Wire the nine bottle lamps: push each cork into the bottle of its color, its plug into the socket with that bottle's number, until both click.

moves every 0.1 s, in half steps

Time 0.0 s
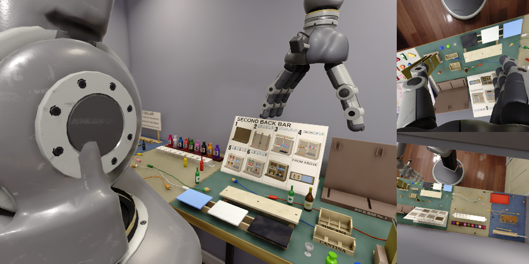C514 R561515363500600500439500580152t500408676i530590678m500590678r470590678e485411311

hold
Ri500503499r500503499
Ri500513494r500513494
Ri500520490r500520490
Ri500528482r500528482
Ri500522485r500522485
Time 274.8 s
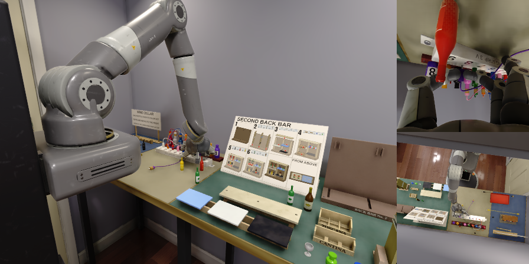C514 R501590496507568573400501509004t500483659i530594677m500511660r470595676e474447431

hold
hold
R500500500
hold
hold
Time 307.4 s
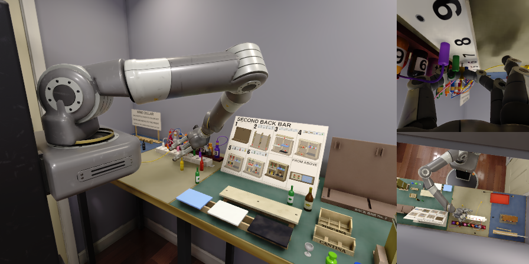C514 R487588507457569558419499441004t500483659i530595676m500511661r470594676e527490382

Rt500514492m500479487
R500502500t500511494i500497501m500483490r500497501
R500506500t500509495m500487493
R500512500t500510494i500498501m500485491r500499501
R500514500t500511493i500501500m500483489r500501500
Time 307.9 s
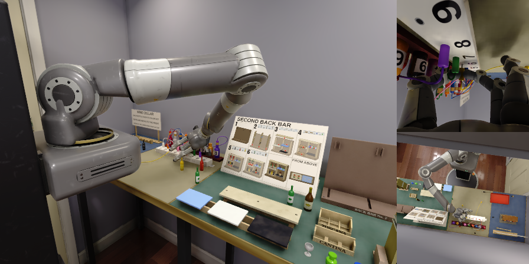C514 R487589507457569558419499441004t500483659i530592677m500511661r470592677e527491382

Rt500513492m500481488
Rt500514491m500479486r500501499
Rt500515491i500501499m500477485
Rt500516490m500476484
R499500498501502502500t500517489m500474482r500501500
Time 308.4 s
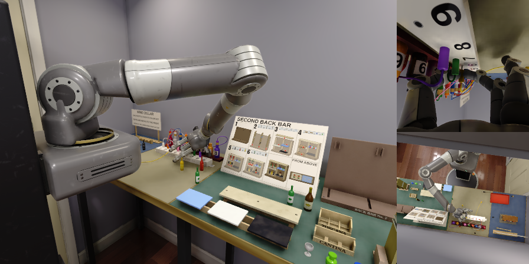C514 R487590507457569558419499441004t500483659i530594676m500511661r470594676e527492383

R501500497504502503500e506524481
R501502497504500503500
R499504498
R500506500
R500508500
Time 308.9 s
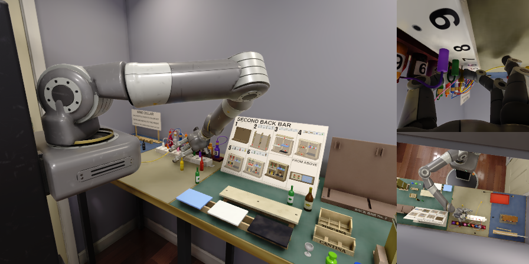C514 R487590507456567559419499441004t500483659i530594676m500511661r470594676e528496380

hold
hold
R498510501
R499512498
R499510498
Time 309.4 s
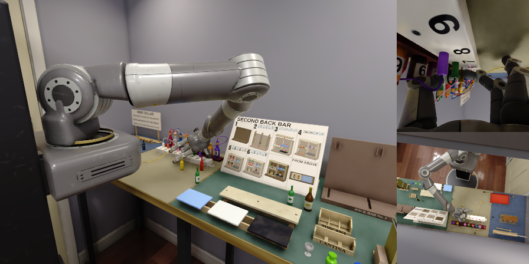C514 R487591507456567559419499441004t500483659i530594676m500511661r470594676e528496380

hold
hold
R500500500500500500500
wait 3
Ri500502499m500475483r500502499
Rt500510493i500512494m500485490r500512494
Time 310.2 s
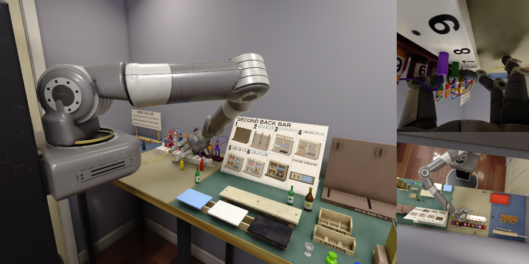C514 R487591507456567559419499441004t500483660i530595676m500510661r470595676e528496380

Rt500501497i500522487m500500496r500520488
Rt500496499i500522487m500507499r500526484
Rt500496499i500516489m500509499r500519487
Rt500496499i500511492r500513490
Rt500497499i500507494m500504500
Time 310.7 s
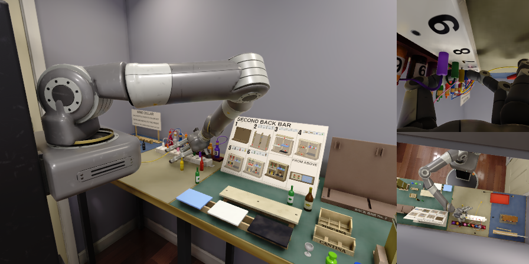C514 R487591507456567559419499441015t500480658i530622659m500519660r470623658e528496380

Rm500501500
Rm500499500r500501499
R498500501497500499500i500504497
R497500504494500496500t500499501i500503497
R496494506490500494500i500504496
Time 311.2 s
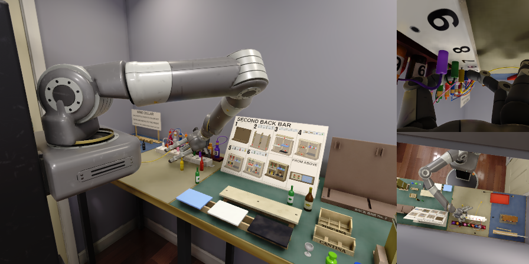C514 R487591507457570557419498441016t500478657i530624658m500518660r470625657e528494382

R496490509488500490500t500500501i500501499
R495488512487500488500t500501500
R496488509489498492500
hold
Rt500501500
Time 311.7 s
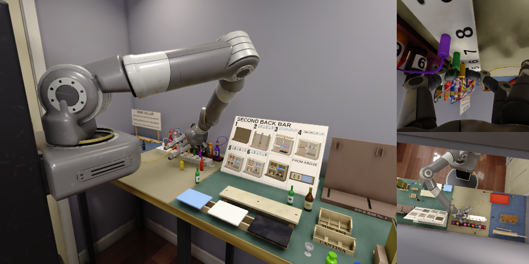C514 R486589509461577551419499441016t500479658i530625657m500518660r470625657e524482391

hold
hold
Rt500505500m500495500
hold
Rm500495500
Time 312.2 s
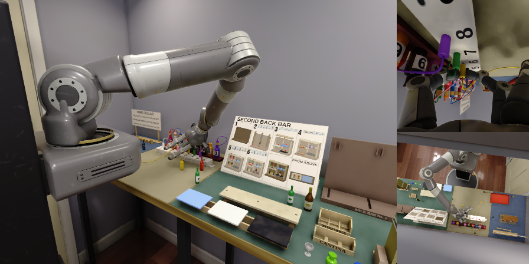C514 R486589509461577551419499441010t500482658i530625657m500515660r470625657e524482391

Rt500500499m500498499
Rt500506496i500495504m500489493r500495504
Rt500511493i500493506m500480488r500493506
Rt500514491i500493506m500477485r500493506
Ri500492506r500492506
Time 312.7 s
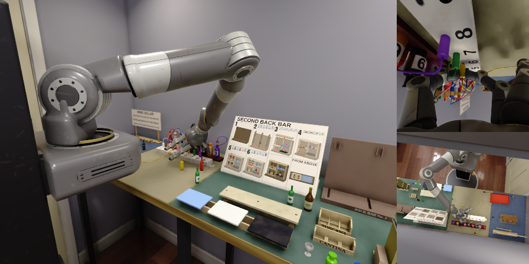C514 R486589509461577551419499441006t500483656i530618662m500513659r470618662e524482391

R501500502t500514492i500492506m500477486r500492506
R499506503i500492506r500492506
R498512501i500492505r500492505
R500518500499500498500i500492505r500492505
R500522500i500492505r500492505
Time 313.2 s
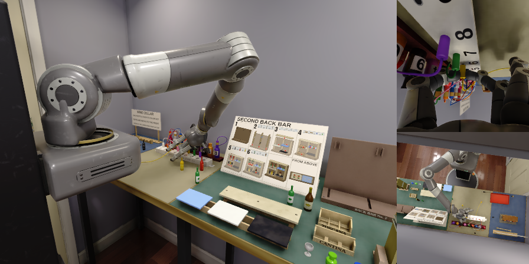C514 R486590509462577551419499441006t500484656i530606671m500513659r470606670e523483392

R500526500t500513493i500492505r500492505
R500528500i500493504r500492504
R500526500
hold
Rr500496501
hold
